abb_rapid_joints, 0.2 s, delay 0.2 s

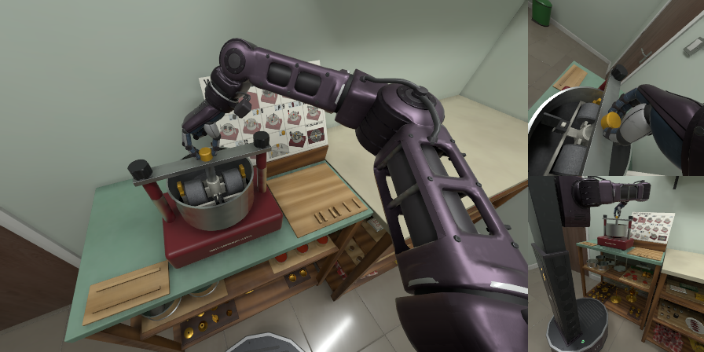R joints 100 20 -86 80 117 -67 -31, 501 70 1104, -2 1 -100, 0 100 1, 21, tips 12 22 104, 20 56 106, 5 54 106, -9 36 47, -18 35 43. Torso joints 673. Base. Head -8 46. Camera 132 -12 1395, 69 -9 -72, -14 -99 0
MoveAbsJ [99.9,19.8,-85.7,80.1,117.1,-66.7,-30.9], vmax, fine, tool0;
g_MoveTo 20.7;
Set_thumb [12.4,21.7,104.3];
Set_index [20.4,55.6,105.8];
Set_middle [4.9,54.5,105.6];
Set_ring [-8.6,35.7,47.2];
Set_little [-18.3,34.9,42.9];
Set_torso [672.7];
Set_base [0.0,0.0,0.0];
Set_head [-7.9,46.0];

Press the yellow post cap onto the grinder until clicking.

MoveAbsJ [101.4,19.4,-84.5,78.7,118.2,-68.8,-30.7], vmax, fine, tool0;
g_MoveTo 40.1;
Set_thumb [12.3,10.1,104.4];
Set_index [20.0,67.1,105.0];
Set_middle [5.3,67.2,104.8];
Set_ring [-8.9,35.1,47.7];
Set_little [-18.3,34.9,44.9];
Set_base [0.1,0.0,0.0];
